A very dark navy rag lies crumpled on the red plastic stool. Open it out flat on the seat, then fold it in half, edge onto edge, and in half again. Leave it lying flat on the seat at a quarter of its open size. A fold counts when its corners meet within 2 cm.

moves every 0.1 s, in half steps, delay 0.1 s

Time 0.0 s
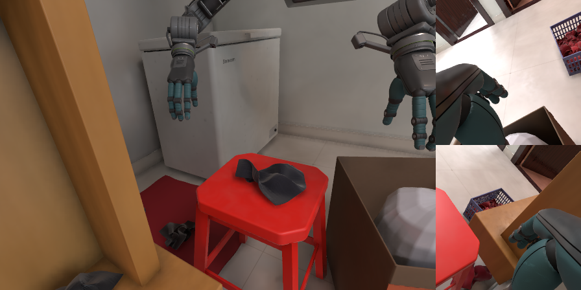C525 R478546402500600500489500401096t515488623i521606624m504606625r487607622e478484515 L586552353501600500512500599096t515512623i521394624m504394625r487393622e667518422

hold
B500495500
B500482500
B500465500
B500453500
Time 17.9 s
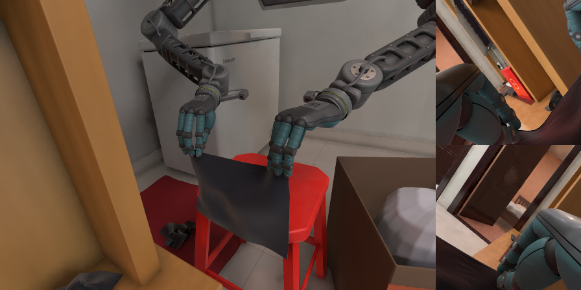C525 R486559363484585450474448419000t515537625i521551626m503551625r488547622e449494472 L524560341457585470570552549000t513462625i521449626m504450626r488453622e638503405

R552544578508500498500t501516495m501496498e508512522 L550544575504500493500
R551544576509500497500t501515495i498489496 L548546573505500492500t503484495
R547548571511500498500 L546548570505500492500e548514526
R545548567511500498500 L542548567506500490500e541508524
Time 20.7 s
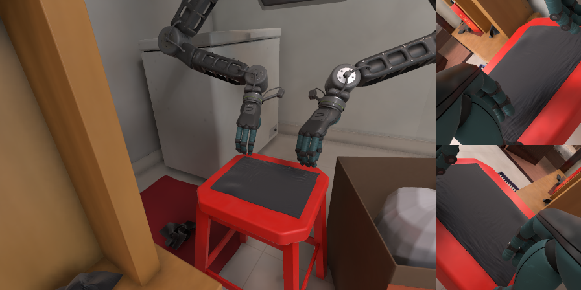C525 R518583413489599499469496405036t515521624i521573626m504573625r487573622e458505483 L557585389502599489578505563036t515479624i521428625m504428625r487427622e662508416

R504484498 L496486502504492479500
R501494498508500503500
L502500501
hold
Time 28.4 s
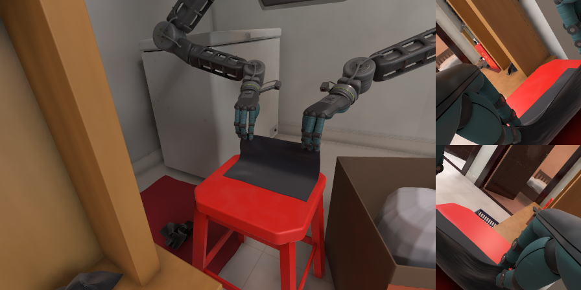C525 R516570407490595471470469409000t516539625i521552626m503548626r487546622e453499484 L553572384475595482578531554000t516462625i522450626m504451625r487453622e668499409

R467500443525500490500 L464500448518500476500e422440429
R483500470513500494500 L482500469
hold
hold
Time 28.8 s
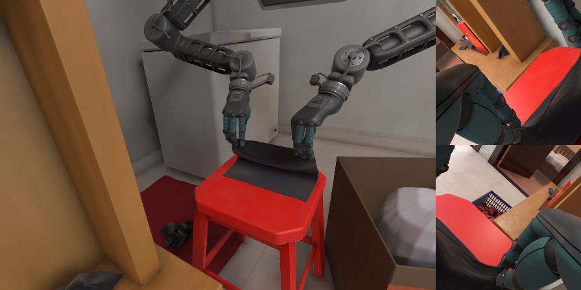C525 R510569396496599488470487406000t516539625i521552626m503548626r487546622e450496478 L545571374490599493581513557000t516462625i522450626m504451625r487453622e654488395

hold
hold
hold
hold
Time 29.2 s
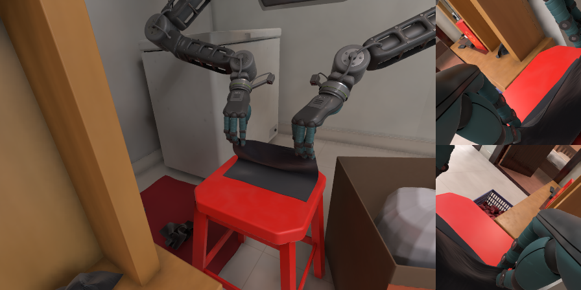C525 R510570397496599488469487406000t516539625i521552626m503548626r487546622e450495478 L546571375490599493581513557000t516462625i522450626m504451625r487453622e654488395

hold
hold
hold
R491516487514500497500 L489514488508500488500
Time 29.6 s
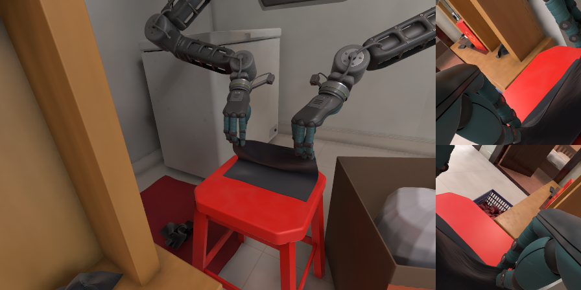C525 R511570397496599488469488406000t516539625i521552626m503548626r487546622e450496478 L546571375490599493581512557000t516462625i522450626m504451625r487453622e654489395

R486534477526500493500 L478532479515500476500
R478544467531500489500e504502460 L469542466518502471500
R478546467528500490500 L471544464516502475500
R485544476520500494500 L478542474511500483500
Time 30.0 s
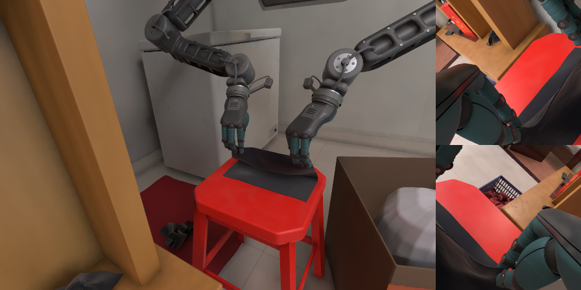C525 R508576394500600502469502405000t516539625i521552626m503548626r487546622e450496473 L543577371502600501582498557000t515462625i522450626m504451625r487453622e642484391

R493542486512500496500 L488540485506498490500
R497540491507500497500 L494542491505500496500
R495538490r500501500 L494538491502500497500i498510496e465512511
R494524491t500511496i499494497m501499498r500503500 L494526491t500489496i498506498m500501499r500497500
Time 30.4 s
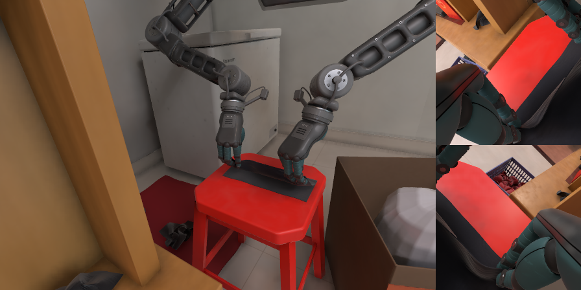C525 R506584391504599513469513406000t516539625i521552626m503548626r487546622e453498469 L540585368511599507581487557000t515462625i522450626m504451625r487453622e630485391

R496510495t500504498i500502500m501505499r500508500 Lt500496498i499497500m500496500r500492500
Rt499498499i500507500m501508499r500507499 Lt500501499i499491501m500493500r500492500
Rt499496500i500504499m500508500r500508500 Lt500501499i499493499m500493500r500492500
Rm500506500 Lt501501499i500492499
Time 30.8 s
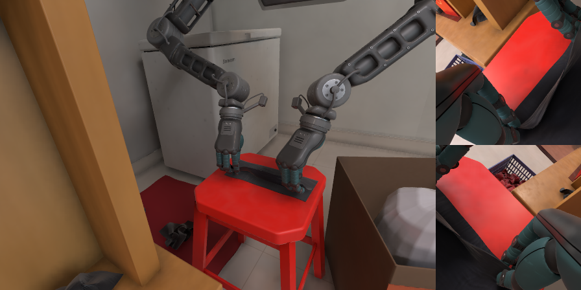C525 R505587389504599513469514406000t516540624i522555626m504552625r487553621e454500468 L540588367512599508581486557000t514462625i521448626m504447625r487447622e627486392

Rt500498500m500502500 L498498499t500501500i500496498
Li500498500
Rt500497500i500502500m500502500r500503500 Lt500503500i500498500m500497500r500497500
Lt500503500
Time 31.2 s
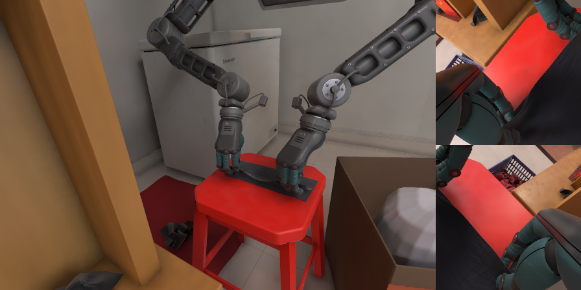C525 R505587389504599513469513406006t515536624i521558625m504557625r487557622e454500468 L540588366511599508581486557006t515463624i521442625m504443625r487443622e627486392

Rt500495500i500504500m500505500r500505500 Lt500505500i500496500m500495500r500495500
R499498497 L498498499
hold
hold
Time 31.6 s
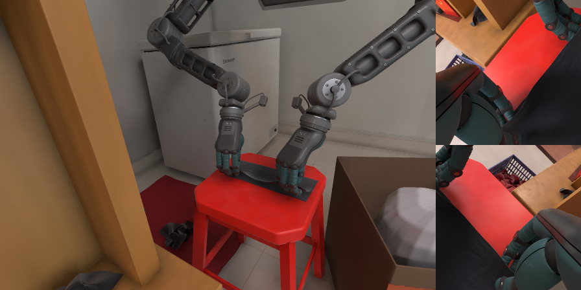C525 R505587389504599513469513406014t515532624i521561625m504562625r487562622e454500468 L540588366511599508581486557015t515468624i521438625m504438625r487438622e627486392

Rt500497500i500503500m500503500r500503500 L498500499t500503500i500498500m500497500r500497500
R499496497 L497496498
R498492496t500495500i500505500m500505500r500505500 L495492497t500505500i500495500m500495500r500495500
R498486496m500503500 L497486498
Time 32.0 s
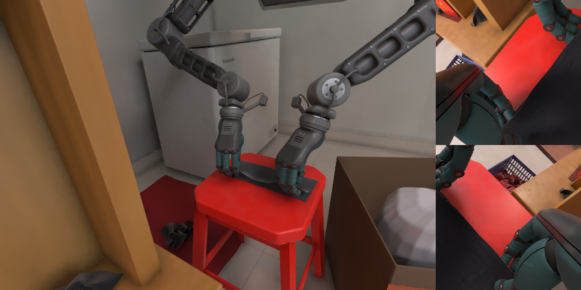C525 R505587389504599513469513406020t515529624i521564625m504564625r487565622e454500468 L539588366511599508581486557019t515470624i521436625m504436625r487435622e627486392

R500476500t500494500i500506500m500505500r500506500 L500478500t500506500i500494500m500495500r500495500
R501448503r500504500 L505450503r500496500
R501426506t500495500i500505500m500505500r500505500 L512424503500502500500t500505500i500495500m500495500r500495500e536454473
R501432510501498503500 L534416503498508499500i500497500m500497500e557442470
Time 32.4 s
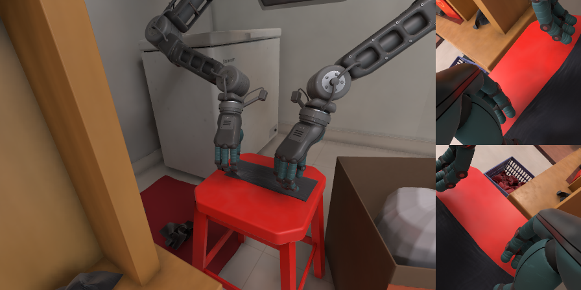C525 R505581389504599513469513406031t515524624i522570625m504570625r487571622e452497468 L539583366511599508581486557031t515476624i521430625m504430625r487430622e629483391

R497456515503494507500 L557428503494514498500t500503500m500497500e573446475
R499478521505492508500 L584450506491520499500i500499500e589452483
R498488525503490509500 L597468508489522498500e593456493
R495494526503490509500 L601482505489524498500
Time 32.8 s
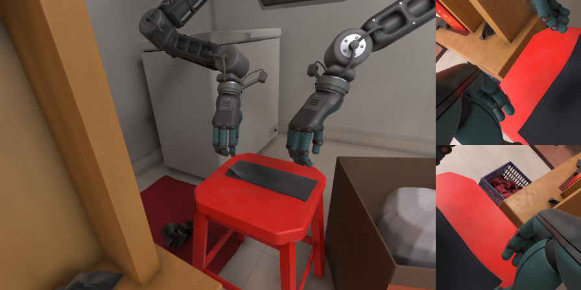C525 R504571392500599514472513405037t515521624i522572625m504573625r487573622e448493469 L549568367512599502586489550037t514479624i521427625m504427625r487427622e643472386

R493496522503490509500 L593490503490524501500
R494498513503494507500 L561496501493516500500
R497500505
L499500502500502500500
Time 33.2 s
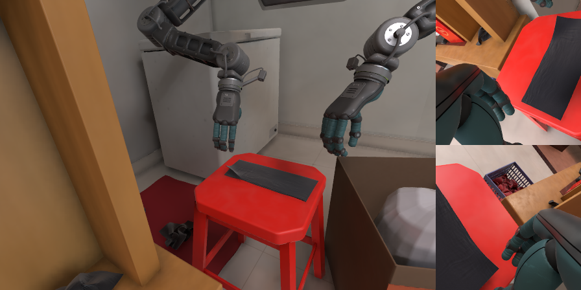C525 R503570396493599516477514404037t515521624i522572625m504573625r487573622e447491470 L567565367512599493592492537038t514480624i521427625m504426625r487427622e660467387

R496500500
hold
hold
R503502502500496500500
